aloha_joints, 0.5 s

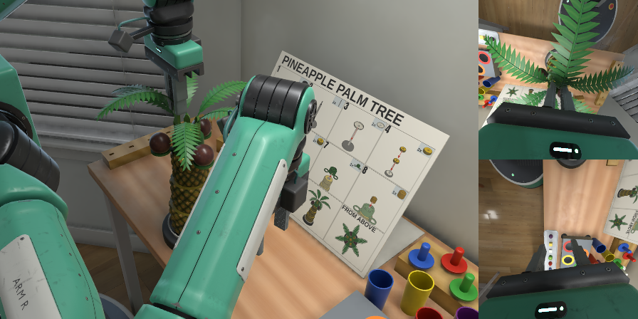R joints 114 102 -88 125 -79 114 -75, 327 -522 242, 0 0 -100, 98 18 0, 51. L joints 125 -17 -89 80 124 -87 92, 359 -257 323, 0 0 -100, 8 100 0, 10. Torso joints 566. Camera -1 -835 727, 52 60 -61, 76 -65 0
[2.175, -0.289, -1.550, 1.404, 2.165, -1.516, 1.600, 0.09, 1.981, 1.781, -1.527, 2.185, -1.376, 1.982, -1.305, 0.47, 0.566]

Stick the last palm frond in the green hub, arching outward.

[2.169, -0.289, -1.556, 1.412, 2.162, -1.507, 1.612, 0.00, 1.981, 1.781, -1.528, 2.184, -1.376, 1.982, -1.305, 0.47, 0.566]
